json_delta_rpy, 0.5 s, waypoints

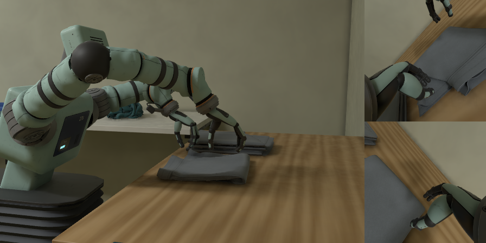R 656 -104 96, -6 9 -99, 99 10 -5, 60, tips 13 3 104, 18 75 106, 3 75 105. L 516 86 60, 5 -3 -100, -100 4 -5, 14, tips 12 -26 104, 18 -53 105, 4 -53 106. Base. Camera 745 -1233 325, -18 97 -14, 98 18 0

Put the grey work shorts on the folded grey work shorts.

{"right": {"position": {"x": 19.7, "y": -0.8, "z": -5.1}, "rotation": {"roll": -1.1, "pitch": 1.7, "yaw": 1.1}, "thumb": {"thumb_x": 0.1, "thumb_y": 0.1, "thumb_z": 0.0}, "index": {"index_x": -0.1, "index_y": 0.6, "index_z": -0.1}, "middle": {"middle_x": 0.0, "middle_y": -0.2, "middle_z": 0.0}}, "left": {"position": {"x": 11.1, "y": 59.5, "z": -22.3}, "rotation": {"roll": 1.4, "pitch": 2.4, "yaw": 1.7}, "thumb": {"thumb_x": 0.0, "thumb_y": 0.1, "thumb_z": -0.2}, "index": {"index_x": -0.4, "index_y": 0.6, "index_z": -0.4}}, "base": {"forward": 0.1, "left": 0.0, "turn_left": 0.0}}
